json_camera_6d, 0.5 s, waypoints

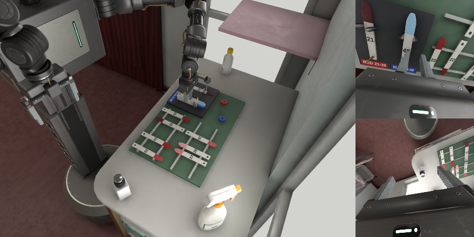R -349 -31 728, -2 64 77, 63 -59 51, 110. L 49 -103 1212, -2 64 77, -49 66 -56, 27. Base. Camera 952, 2 -64 -77
{"right": {"position": [-0.349, -0.031, 0.728], "rotation": [-0.778, -0.493, 0.388, 0.628, -0.591, 0.507], "gripper": 0.110}, "left": {"position": [0.049, -0.103, 1.212], "rotation": [0.870, 0.387, -0.305, -0.493, 0.663, -0.564], "gripper": 0.027}, "base": [0.000, 0.000, 0.000]}

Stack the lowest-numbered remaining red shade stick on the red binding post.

{"right": {"position": [-0.349, -0.030, 0.727], "rotation": [-0.778, -0.494, 0.388, 0.627, -0.591, 0.507], "gripper": 0.110}, "left": {"position": [-0.017, -0.022, 1.154], "rotation": [0.873, 0.384, -0.300, -0.487, 0.666, -0.565], "gripper": 0.027}, "base": [-0.001, 0.000, 0.000]}
